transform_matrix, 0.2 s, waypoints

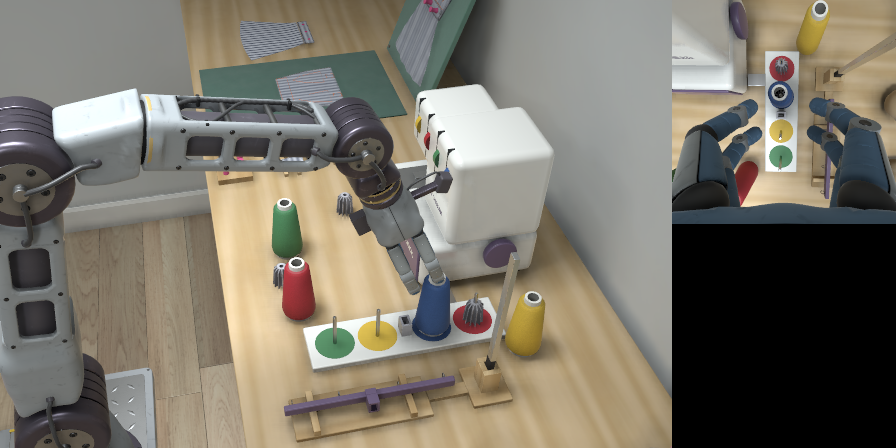R 836 44 168, 37 1 -93, 4 -100 0, 57, tips 18 -36 146, 18 37 147, -18 36 146, -18 -36 147. Camera 560 -707 944, 16 73 -66, 98 -21 -1
matrix: 0.929 0.037 0.369 0.836 0.035 -0.999 0.012 0.044 0.369 0.001 -0.929 0.168; gripper: 0.057; thumb: 0.018 -0.036 0.146; index: 0.018 0.037 0.147; middle: -0.018 0.036 0.146; ring: -0.018 -0.036 0.147

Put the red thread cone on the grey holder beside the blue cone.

matrix: 0.911 0.154 0.382 0.784 0.141 -0.988 0.062 0.065 0.387 -0.003 -0.922 0.169; thumb: 0.018 -0.037 0.146; middle: -0.018 0.036 0.147
